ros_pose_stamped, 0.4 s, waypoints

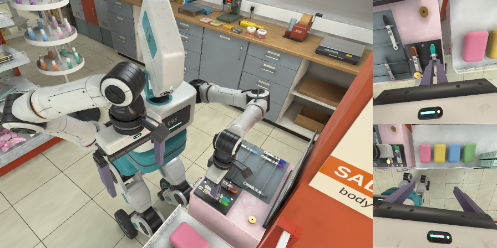R 336 -285 307, 0 0 -100, 0 -100 0, 128. L 418 -26 48, 0 0 -100, 16 -99 0, 10. Base. Camera 645 -452 785, -51 54 -67, 69 72 6
right_pose: {position: {x: 0.3364, y: -0.2846, z: 0.3068}, orientation: {x: -1.000, y: 0.000, z: 0.000, w: 0.000}}
right_gripper: {position: 0.1280}
left_pose: {position: {x: 0.4177, y: -0.0255, z: 0.0482}, orientation: {x: -0.997, y: -0.078, z: 0.001, w: 0.001}}
left_gripper: {position: 0.0104}
base: {forward: 0.0000, left: 0.0000, turn_left: 0.000}

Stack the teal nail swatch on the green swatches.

left_pose: {position: {x: 0.4181, y: -0.0250, z: 0.0275}, orientation: {x: -0.997, y: -0.078, z: 0.001, w: 0.000}}
left_gripper: {position: 0.0004}
base: {forward: -0.0001, left: 0.0000, turn_left: 0.000}
